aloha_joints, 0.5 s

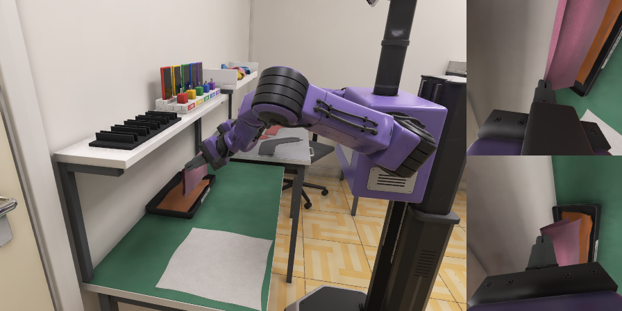R joints 95 50 76 118 7 79 155, 603 -159 891, 84 -2 -55, -55 1 -84, 2. L joints 117 21 53 109 -119 -72 40, 608 53 891, 84 -1 -54, -54 1 -84, 2. Torso joints 645. Base. Camera 310 873 1254, 18 -92 -35, -98 -19 2
[2.035, 0.364, 0.930, 1.894, -2.078, -1.254, 0.703, 0.02, 1.654, 0.871, 1.321, 2.060, 0.126, 1.373, 2.712, 0.02, 0.645, 0.000, 0.000, 0.000]

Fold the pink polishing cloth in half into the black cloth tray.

[1.930, 0.311, 0.909, 1.673, -2.243, -1.145, 0.675, 0.00, 1.577, 0.756, 1.335, 1.823, 0.052, 1.229, 2.779, 0.00, 0.647, 0.000, 0.000, 0.000]
